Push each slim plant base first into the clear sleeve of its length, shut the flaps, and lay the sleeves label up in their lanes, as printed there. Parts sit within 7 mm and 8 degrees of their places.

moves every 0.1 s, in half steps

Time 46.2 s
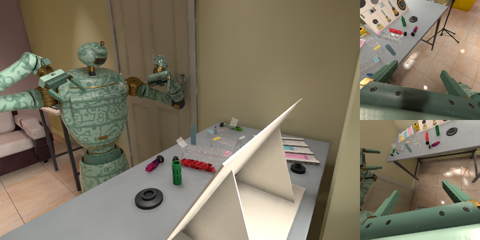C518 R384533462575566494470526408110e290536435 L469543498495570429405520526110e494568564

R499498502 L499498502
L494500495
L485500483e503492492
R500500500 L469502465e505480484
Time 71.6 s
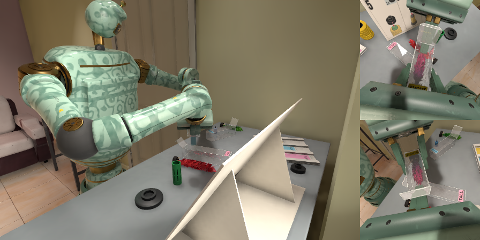C518 R510565417500570572600500500000e444538347 L508563428501580440400500498044e516540530

R496496472500500500500
R499486443492500501500
R499472426483500499500
R499446443476500499500
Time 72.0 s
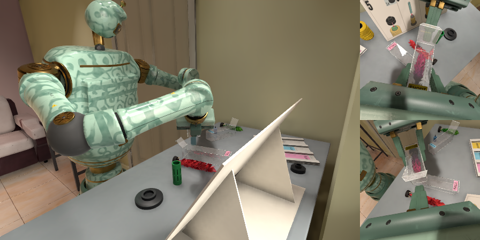C518 R510562406500574567600500500000e442533343 L508563427501580440400500498044e516540529

R500424474470500499500
R499418507466500501500e531424512
R498430529469498501500
R499460553474498500500
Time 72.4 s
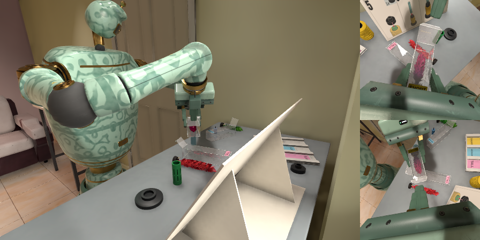C518 R510546405499587549600500501000e448517345 L508563427501580440400500498044e516540529

R499490570480500500500
R499524557487500500500
R499544524494500501500
R498550483
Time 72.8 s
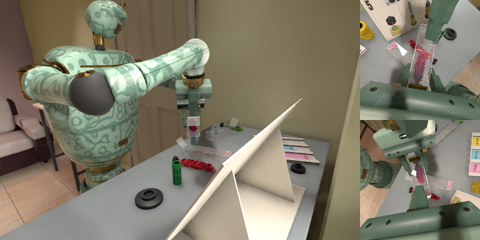C518 R510550416499592539600501501000e454515351 L508563427501580440400500498044e516540529

R499544456
R499550459
R500558474
R499558492
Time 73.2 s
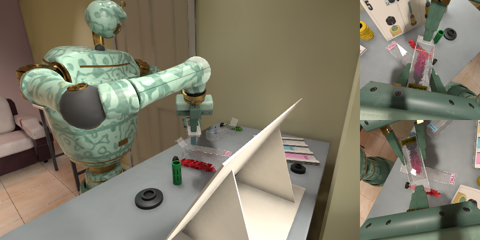C518 R510561408499592539600501501000e450521347 L508563427501580440400500498044e516540529

R498550506498500499500
R499538514
R498526519
R498510519
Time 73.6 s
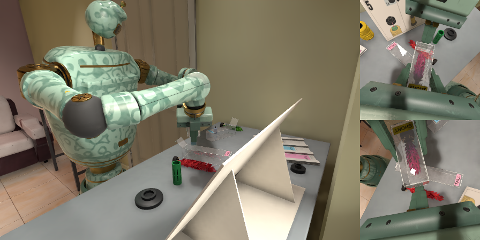C518 R510570411499592539600500501000e450526348 L508562427501580440400500498044e516540529

R499498517
R499492514
R499492514 L497500498
hold
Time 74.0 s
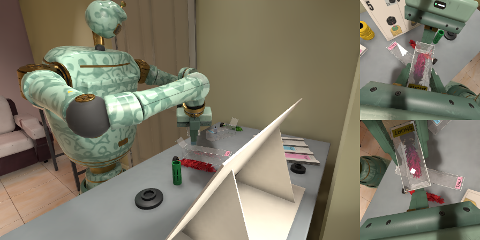C518 R510570413499592538600500501000e451526349 L509562428501580440400500498044e516540530

hold
hold
R497490513 L496502495500500500490
R498488519
R499486524
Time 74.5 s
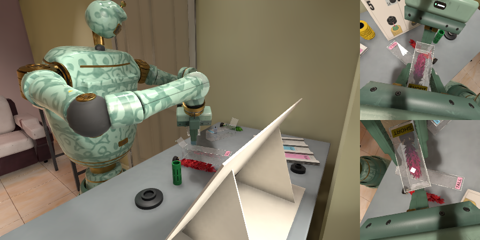C518 R510570413500593537600500500000e451526350 L508562428502580440400500497043e516539530

R498484526
hold
hold
hold
R498488519
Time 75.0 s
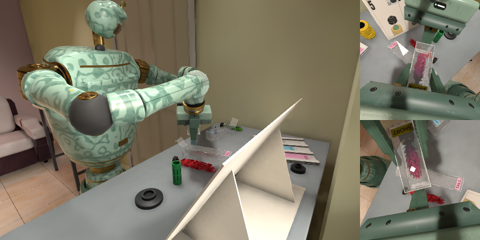C518 R510569414500593536600500500000e452525350 L509561429502580441400500497043e516539531

R499492512
R498496503
R498496503 L497508488
hold
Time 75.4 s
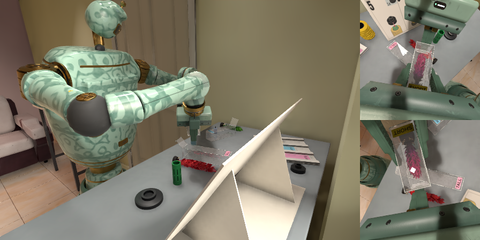C518 R510570413500593537600500501000e451526350 L509562428502580440400500497043e516540530

hold
R499496502
R499496489506500499500e491510493
R499488469e484504485
R500478452503500500500
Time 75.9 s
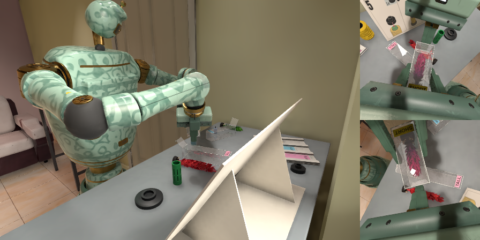C518 R510569410500592539600500501000e449527348 L508563427501580440400500497043e516540529

R500462452503500500500 L505498504498496499500
R499452459 L514496505497490500500
R498460473 L530494511494482501500
R499474484 L545494514493474499500
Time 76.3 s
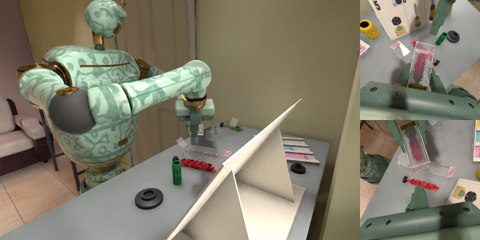C518 R510561401500591541600500501000e446521344 L512562428506579438401499490043e515540532

R499486494 L559496518493468499500
L571498520493466499500
R498500499 L580500521494464498500
L587500525494464498500
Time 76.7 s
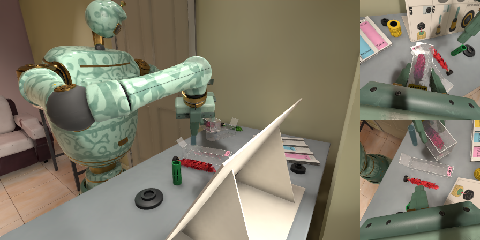C518 R510559400500591540600500501000e446520343 L527562432522575438406498465043e513540537

L595500528495464496500
L601502530497464498500e496506505
L602504529497464498500
L601508530498464499500
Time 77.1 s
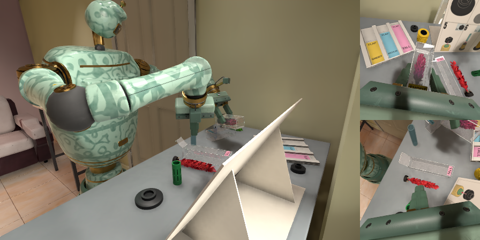C518 R510559400500591540600500501000e446520343 L549563438539573444419498441043e512541538

L601508530501466498500
L601508533503466500500
L599512532502464501500
L593516530503464502500
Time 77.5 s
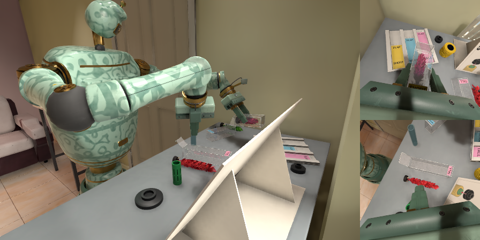C518 R510559400500591540600500501000e446520343 L571565445551574457437498422043e514540534

L586520529505464504500
L578522527505464504500
L567524524505466504500
L552524521505470504500
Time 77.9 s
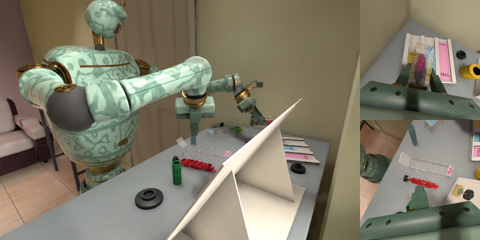C518 R510559400500592540600500501000e446520343 L589571451557578474460499408043e517540525

L533520513503478502500
L518510506502486501500
R499498502 L506504502
L500500500
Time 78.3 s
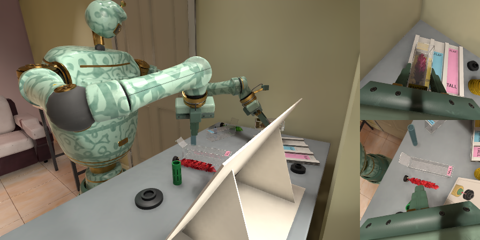C518 R510559400500591540600500501000e446520343 L595574453559579482471500404043e518540520

hold
hold
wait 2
L502510497
L505524494
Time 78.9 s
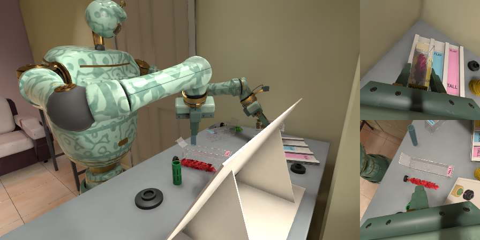C518 R510559400500591540600500501000e446520343 L595576452559579482471500404043e518541519

L505536494
L503542492
L502540494
L501534498
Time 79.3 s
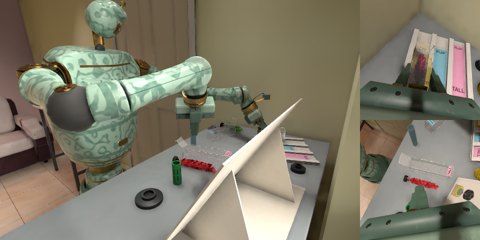C518 R510559400500591540600500501000e446520343 L596585451559579482471500404043e517544517

L499526502
L499518502
hold
L497516500503500500510
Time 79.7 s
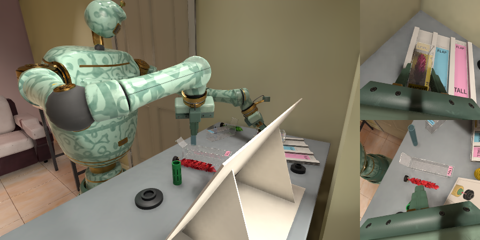C518 R509559400500591540600500501000e446520343 L596586451559579481471499404043e517544516

L497516500503500500508
hold
hold
hold
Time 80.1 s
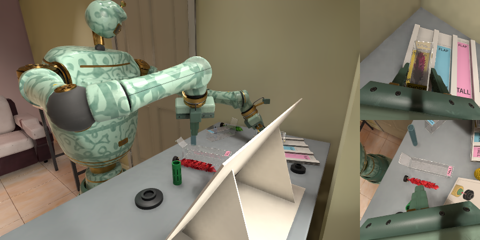C518 R510559400500591540600500501000e446520343 L596588451559579482471500404051e516545516

hold
hold
L500498503500502500497
L501498506500504500493
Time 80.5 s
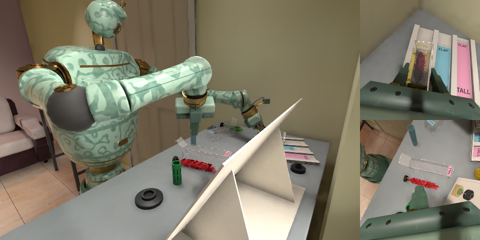C518 R510559400500591540600500501000e446520343 L596588451558579481470500405044e516545516

hold
hold
hold
L498498499500500500508
hold
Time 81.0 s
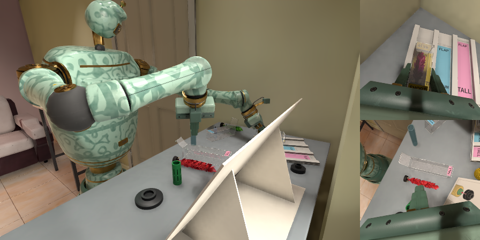C518 R510559400500591540600500501000e446520343 L596588451558579481469500405052e516545517

hold
L499498502
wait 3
R496498499500498500540 L500484500
R493498499500496500540 L500466500
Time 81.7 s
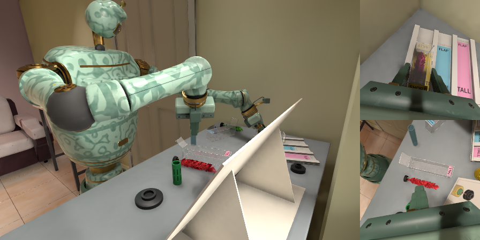C518 R509559400499591540600500501000e446520343 L596587451558579481469500405052e516545517

R486496499497492500540 L498442499
R478496496497490500534 L491428495502500501500
R468494493497486500500 L463440479501500511500
R457494490497482500500 L433460456501502521500
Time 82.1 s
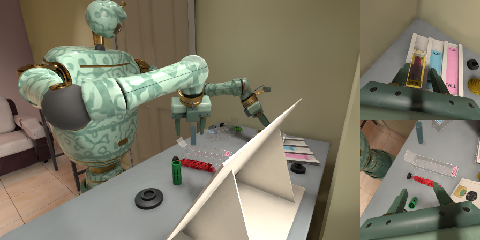C518 R505558399496592539600500509065e445519341 L593574449556581481469499405052e518540517

R449494488498480499500 L416478442502504527500
R443494486498478499500 L409490437502506527500
R440496486500478500500 L408494436502508527500
R438498485502480501500 L406498435503510525500
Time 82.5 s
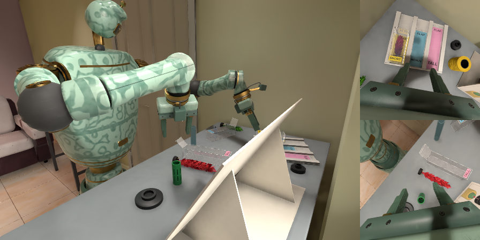C518 R493557396491593537597499525065e438518336 L574571437538590480466494406052e520538510

R437500484503480502500 L408500433503510525500
R437500484505480504500 L408500433504510524500
R440500486505480504500 L409502434504510524500
R443502486508478503500 L409504434506510522500
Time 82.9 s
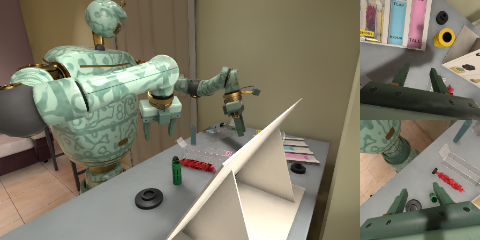C518 R480558392484591538592500539065e429518331 L554571422521596481460491409052e520537499

R447502487508480503500 L409506434507510521500
R451502488508482506500 L411508436510508520500
R460504489508482506500 L412510437512508520500
R469504491508482506500 L415514437514508518500
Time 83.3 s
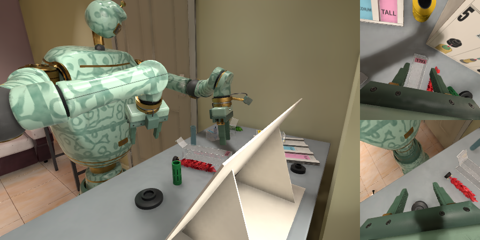C518 R469558390476588540585500552065e422518327 L534573408505599488455492411052e517535485

R478504493506486505500 L423522443515504514500
R484504495506488505500 L431528449515502509500
R490502497 L451526465514500505500
R493500499502496501500 L472520478509500502500
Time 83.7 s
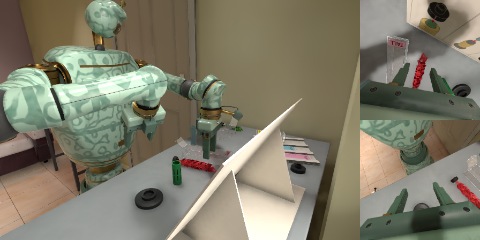C518 R466559388469586542580500560065e421518327 L520579397497600500454498411052e510533469

L489512491504500501500
R499500502
hold
hold
hold
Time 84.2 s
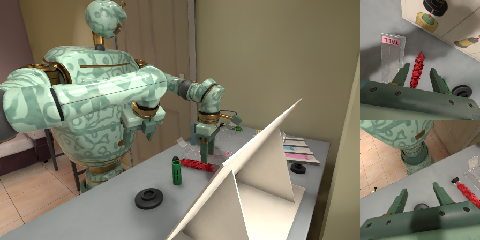C518 R465560388468585542580500560065e421518327 L519580396497600502454500411052e509534467

L502512501500500500497
L503528502
L503540502
L503544502498500499497
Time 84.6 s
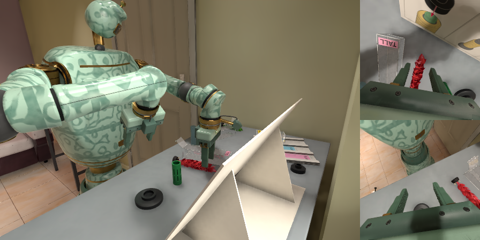C518 R465560388469585542580500560065e421518327 L519586396496600502454500411049e508536467

L502540501
L499530502500500500497
L497518500
L500506500501500498497
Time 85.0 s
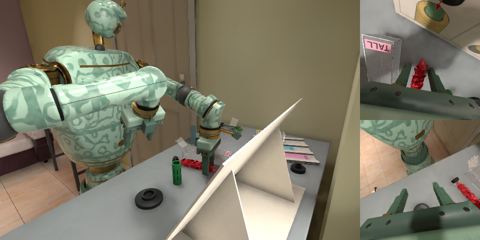C518 R465560388469585542580500560065e421518327 L520593397496600502454500411043e506540467

hold
L499496502500500500497
L499498502
L500498500498500499497
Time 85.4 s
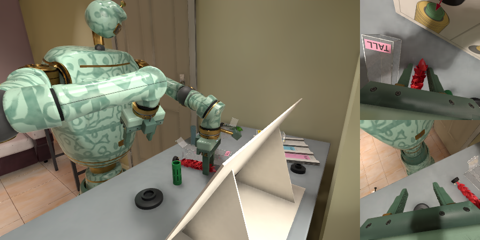C518 R465560388469585542580500560065e421518327 L520593397497600502454500411037e506540467

hold
L499500502500500500497
hold
L500498500500500500497
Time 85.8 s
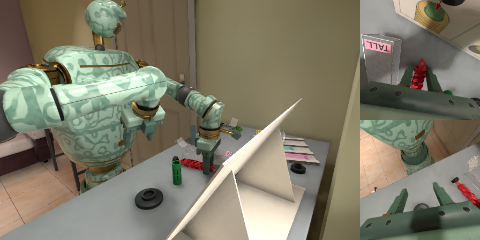C518 R465560388469585542580500560065e421518327 L520593397497600502454500411031e506540467

L500498500
hold
L499488502
L499476502
L499452502
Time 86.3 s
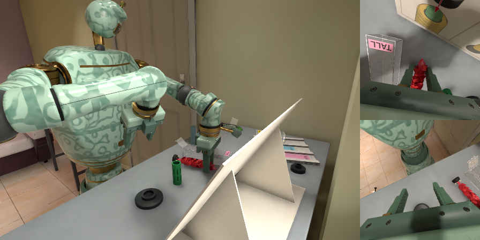C518 R465560388469585542580500560065e421518327 L520590397497600502454500411030e507539467

L497432500
L499418502
L502412507
L508418519
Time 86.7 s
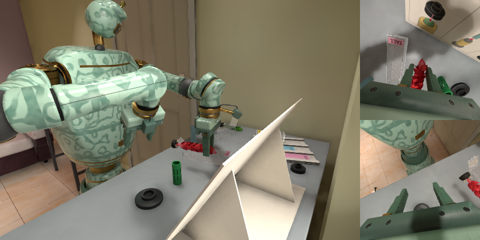C518 R465560388469585542580500560065e421518327 L520574397498600501454500411030e511530468

L514430528
L514454531
L512476527
L506492518
